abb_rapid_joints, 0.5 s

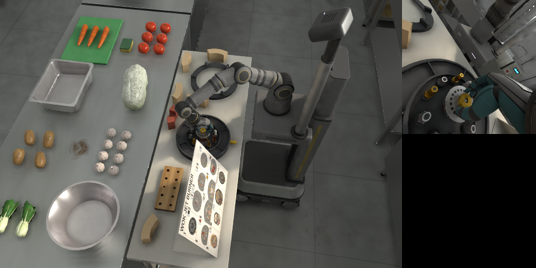R joints -14 54 32 61 -12 100 -153, 424 236 88, 7 3 -100, -96 -27 -8, 33, tips 13 16 104, 17 62 105, 3 62 105. Torso joints 502. Base. Camera 252 1232 1560, 10 -55 -83, -99 -16 -1
MoveAbsJ [-14.1,53.9,31.9,61.2,-11.7,100.5,-153.4], vmax, fine, tool0;
g_MoveTo 33.4;
Set_thumb [12.8,16.0,104.4];
Set_index [17.3,62.3,105.2];
Set_middle [2.9,61.7,105.3];
Set_torso [501.9];
Set_base [0.0,0.0,0.0];

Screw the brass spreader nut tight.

MoveAbsJ [-14.4,54.1,31.7,60.8,-11.8,100.6,-153.1], vmax, fine, tool0;
g_MoveTo 23.0;
Set_thumb [12.8,21.0,104.4];
Set_index [17.3,57.3,105.2];
Set_middle [3.9,56.7,105.3];
